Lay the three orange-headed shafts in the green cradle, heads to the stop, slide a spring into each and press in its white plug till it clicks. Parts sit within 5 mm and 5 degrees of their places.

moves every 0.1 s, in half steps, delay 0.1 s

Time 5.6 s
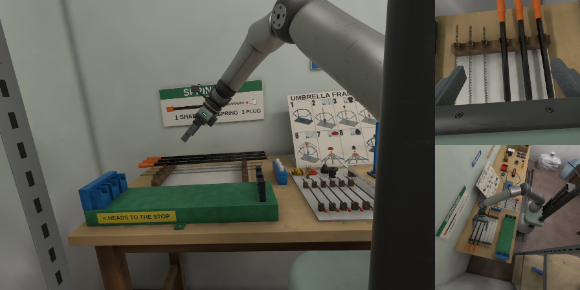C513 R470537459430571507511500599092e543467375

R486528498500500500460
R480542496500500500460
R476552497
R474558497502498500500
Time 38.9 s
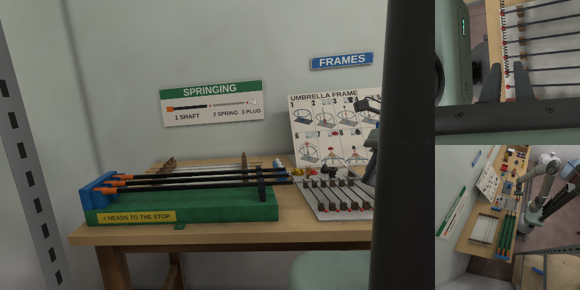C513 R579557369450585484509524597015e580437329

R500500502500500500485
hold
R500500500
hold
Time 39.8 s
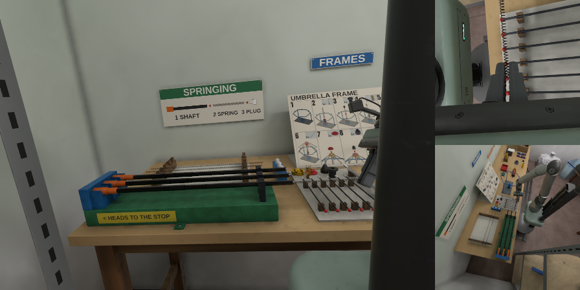C513 R573557370450585484510524597004e579436327

R404498509
R404500509
R408500509
R425500507
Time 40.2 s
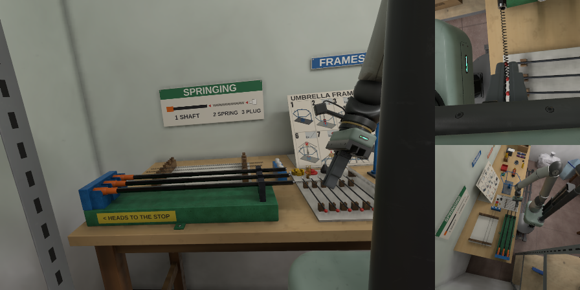C513 R553557372450585484509524597004e575436326

R449500504
R473500503502500500514
hold
R498500500
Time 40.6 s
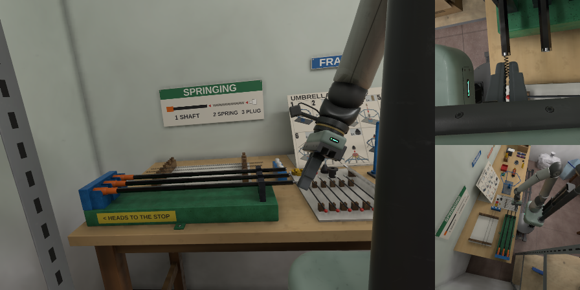C513 R543557373450585484510523597018e574436326

hold
hold
hold
hold
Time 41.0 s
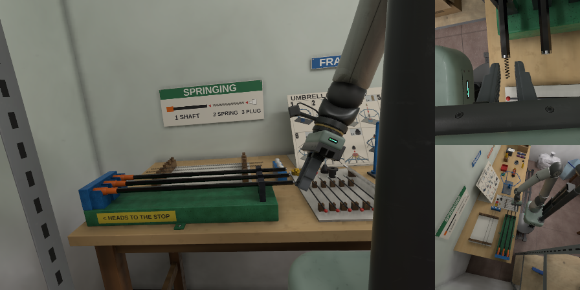C513 R543557373450585484509523597018e574436326

hold
R500486504
R499470508
R494452515
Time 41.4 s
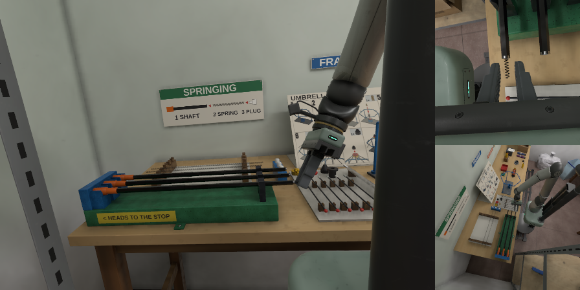C513 R543554374450585484510523597018e574435323

R485442526500500502500
R459454542504500504500
R431476556505502507500
R414490566507502507500
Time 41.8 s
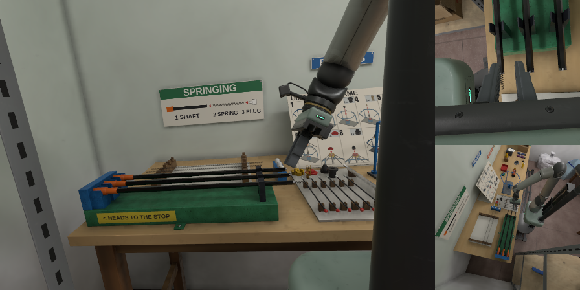C513 R534544382448584487509521597018e573435323

R407496570509500507500
R403498571509502507500
R403498573509502509503e463516558
R403496573511502509500
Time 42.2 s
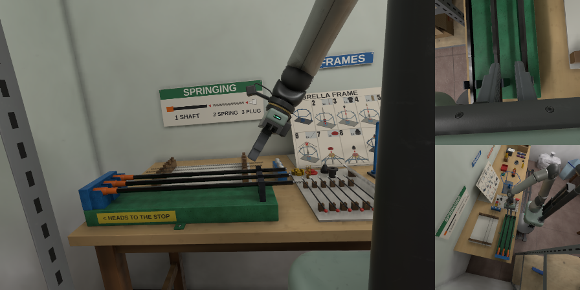C513 R514543398443582492509516598021e567438335

R403498573511502509500
R405498574509502509500
R403498573509502509500
R403498573509502507500
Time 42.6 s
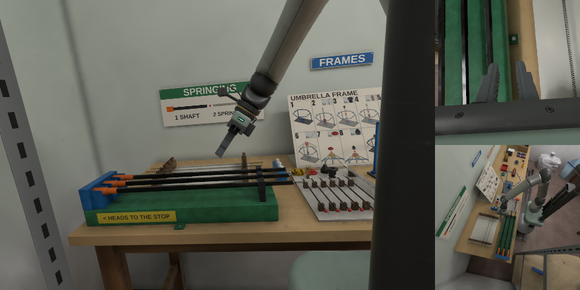C513 R492543414438579498509510599021e559444348

R403498573509502507500
R403498573511502509500
R405496574511502509500
R412498566509502507500
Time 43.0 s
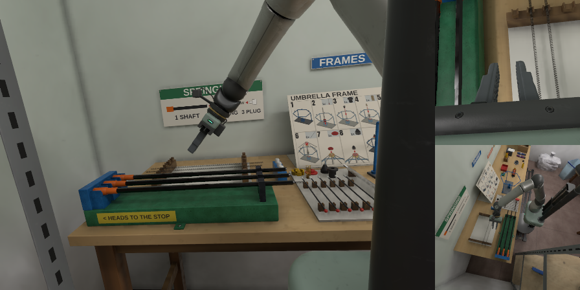C513 R469542431434575504509503600021e549452360

R423498557507502507500
R445498542505502507500
R469500527505502505500
R486500513
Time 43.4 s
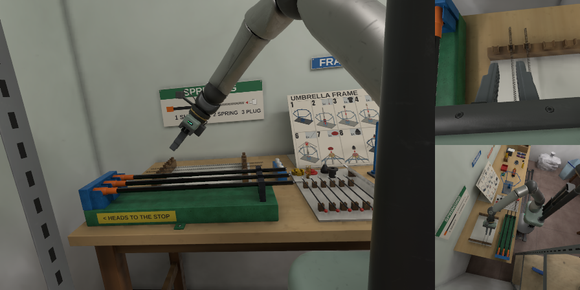C513 R458541439431572507510500599021e543459366

R495500505
R500500502500500500500
hold
R500504500
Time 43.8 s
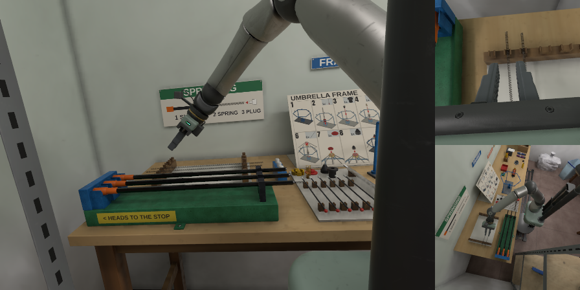C513 R458541439431572507510500599021e543459366

R500512500
R502526500500500498500
R502550500499500494500
R502570500499500494500
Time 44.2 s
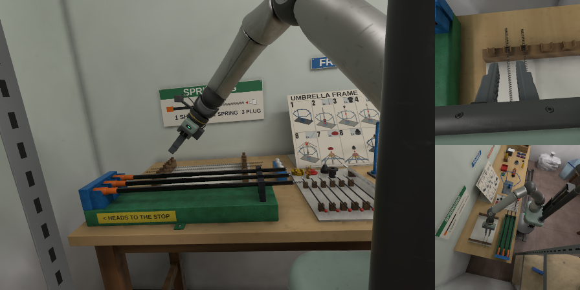C513 R458548439433574507510500599021e541462368

R500576500501500494500
R502572500500500496500
R500554498
R502534500
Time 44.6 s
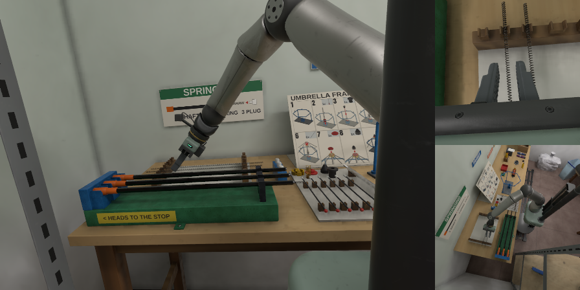C513 R458563439435575507510500599021e539467373

R500514500
hold
hold
R502500500500500498479
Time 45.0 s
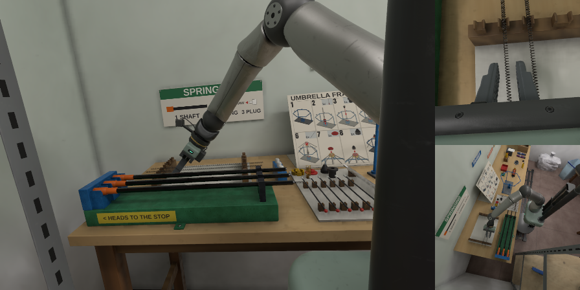C513 R458564439435575507510500599021e539468374

hold
R500500500500500500500
hold
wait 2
R500484500
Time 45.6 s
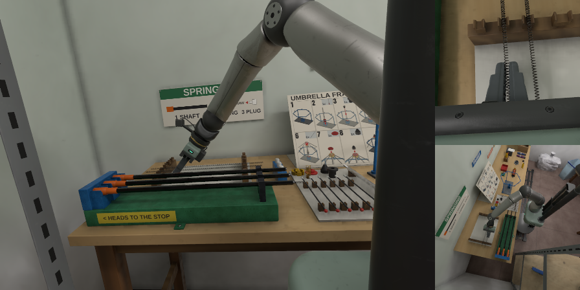C513 R459564439435576507510500599004e539468374

R500464500
R504436496
R513416491
R541420479
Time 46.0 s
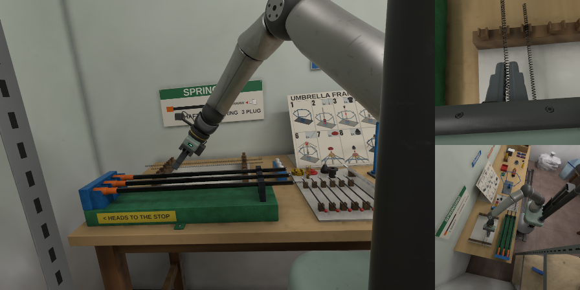C513 R459554439435576507510499599004e541462369

R568442466498500500500
R592470452
R605492446
R611500442498498500500
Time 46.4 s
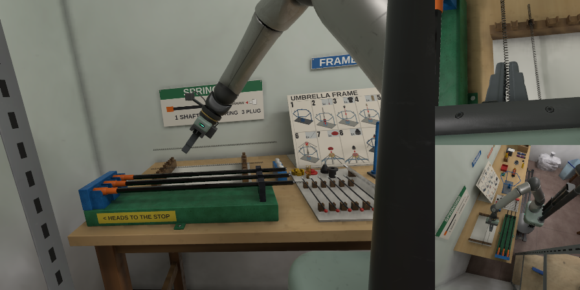C513 R479544429435576507511500599004e553450358

R613502443496498500500
R613502443
R613502443
R611502442498500500500
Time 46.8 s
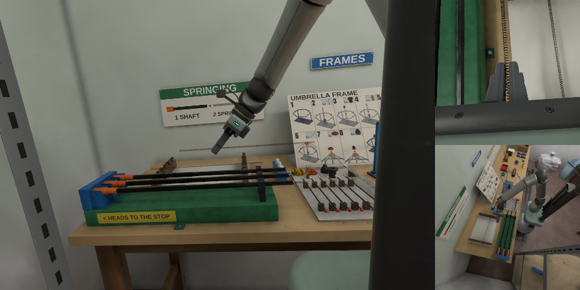C513 R500544418435575506510501599004e565442347

R614502441496500500500
R613500443
R613500443
R613502443498498500500
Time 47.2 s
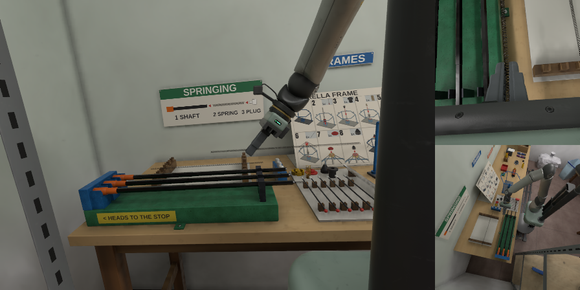C513 R528544404435575505511502599004e572438334

R613502443496498500500
R613502443
R613502443
R609506446
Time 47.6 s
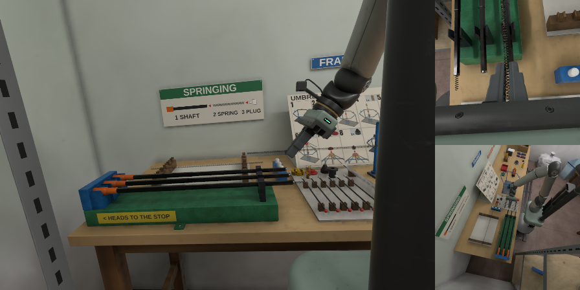C513 R549544392434575504510503599004e577436326

R598514451
R573536464496500498500
R543556479
R521554492
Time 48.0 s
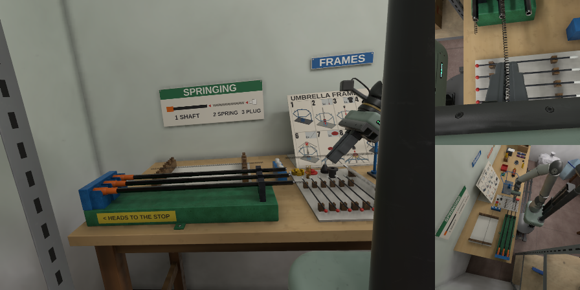C513 R568551383435576503510505599004e581437329

R508540497
R502522500
R500508500500500500500
R500500500
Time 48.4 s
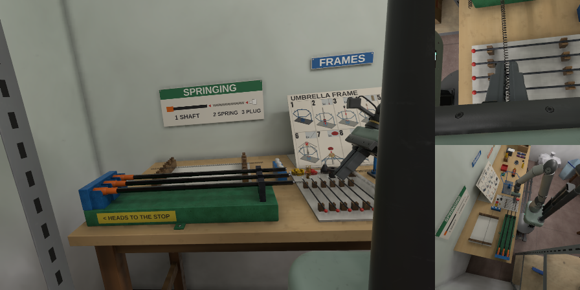C513 R569556382435576503510505599004e582438335

hold
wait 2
R498500500
R494500501
R492500501
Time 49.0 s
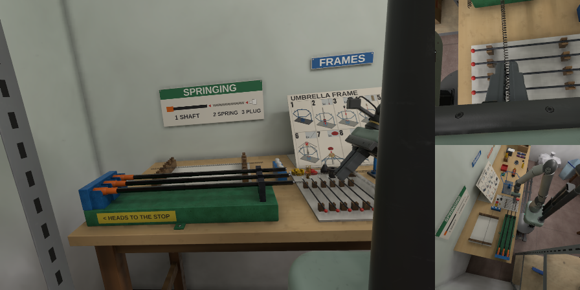C513 R569556382435576503510505599004e582438335

R490500501
R490500501
R492500501
R494500499
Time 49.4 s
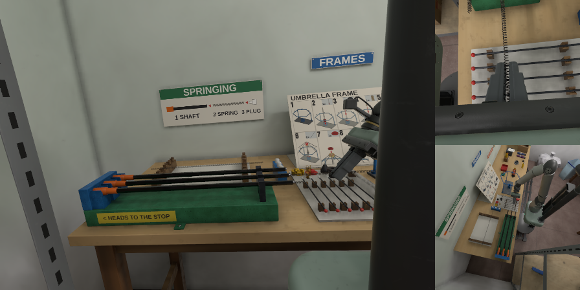C513 R567556383435576503510505599004e581438334

R496498500
R496498502
R498500502
hold
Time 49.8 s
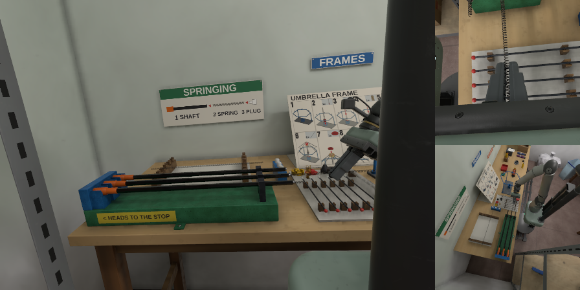C513 R566556383435576503510505599004e581438334

hold
R488500501
R474500501
R453500505
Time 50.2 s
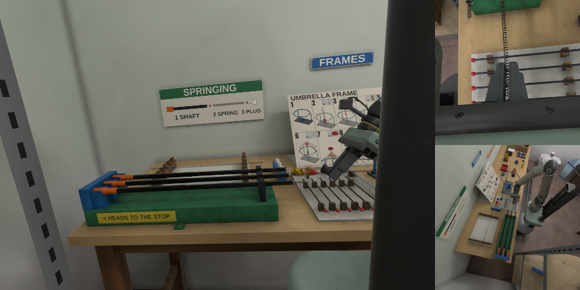C513 R563556383435576503510505599004e580438334

R437500507
R427500506
R429498506
R447498506
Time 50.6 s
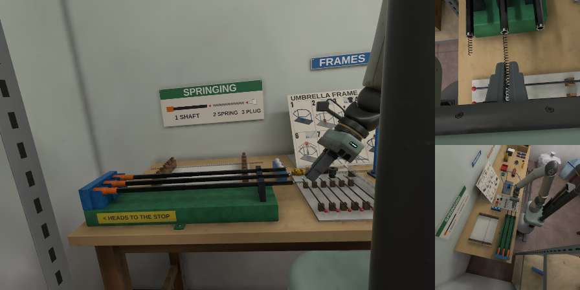C513 R547556384435576502510505599004e577437332

R468500502500500500511
R484500500
hold
hold
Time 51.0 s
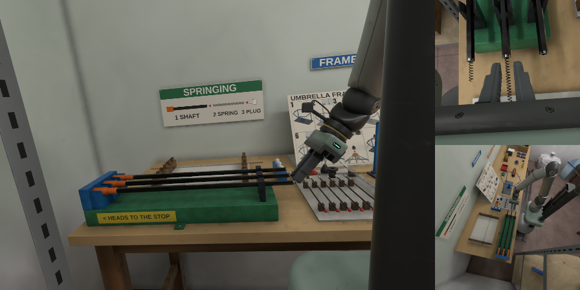C513 R544556385435576503510505599015e576437332

R502500500
R514500500
R528502499502500496500
R553502496503500490500
R577502493502500486500
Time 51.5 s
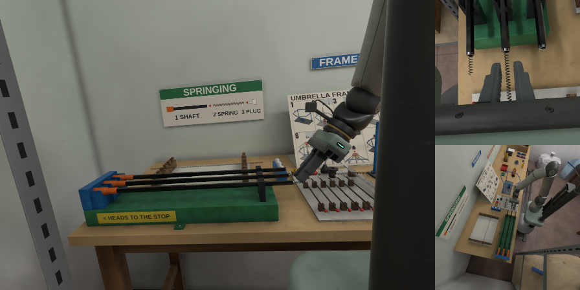C513 R548556384437577503510504599015e577437330

R591504493502498486500
R598504491502498484500
R596504491502500484500
R588502492502500484500
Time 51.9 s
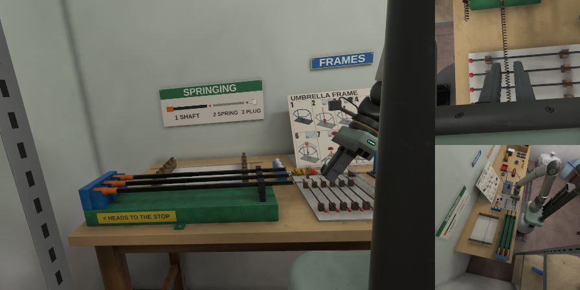C513 R571557382447584505510501600015e580436328

R563502495501500488500
R539502496501500492500
R518502500
hold
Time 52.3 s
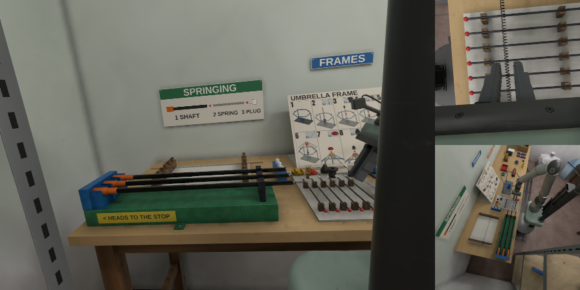C513 R580557381452587505510500600015e581436328

R500500500
R500500500500500500485
hold
hold
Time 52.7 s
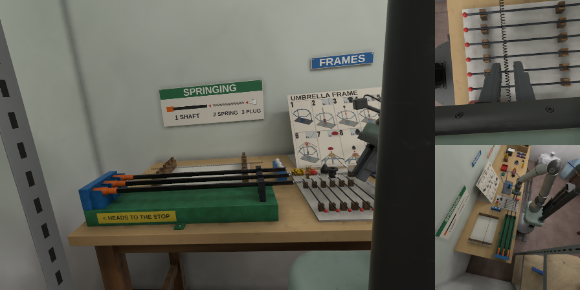C513 R581557381452587505510500600004e581436328

hold
R498500500
R486500500
R471500503
R445498506
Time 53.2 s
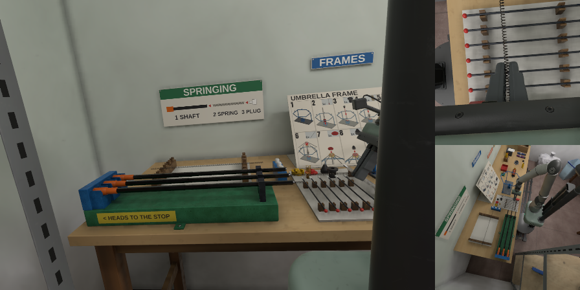C513 R579557381452588505510500600004e580436327

R423498507
R407500507
R402498509
R406498509
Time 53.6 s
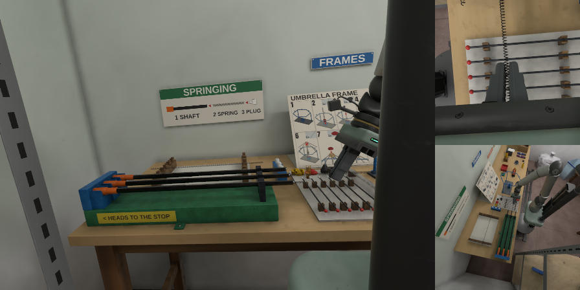C513 R562557383452588505510500600005e577436324

R416498508
R439498505
R461500504500500502511
R484500502
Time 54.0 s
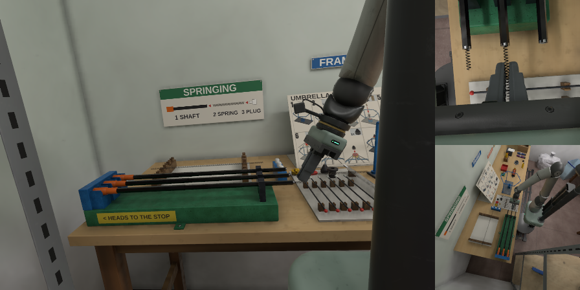C513 R546557385452588505510500600007e574436324

R496500502
hold
R502500500
R512500499
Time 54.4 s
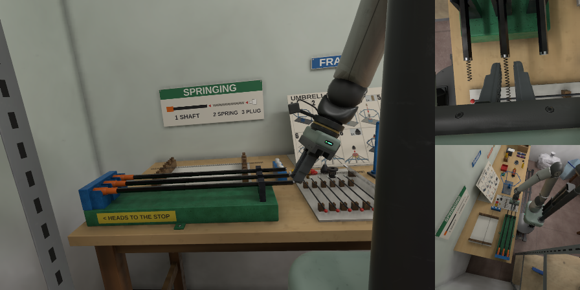C513 R544557385452587505510500600015e574436324

R529500497
R553500494
R575500493
R591500493
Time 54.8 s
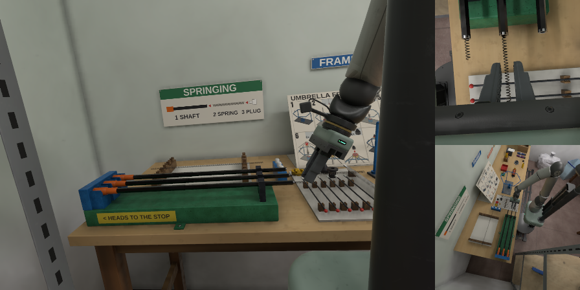C513 R558557384452587505510500600015e576436324

R596500491
R592500491
R584500492
R563500495
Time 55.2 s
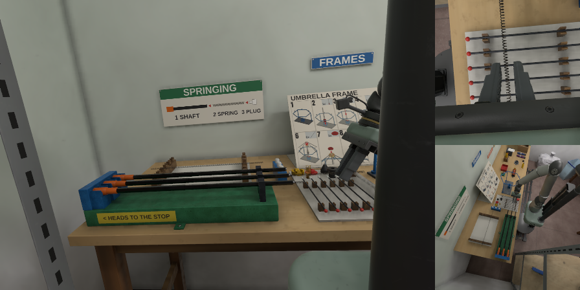C513 R575557382451587505510500599015e580436326

R539502496
R516502498
R504500500
hold
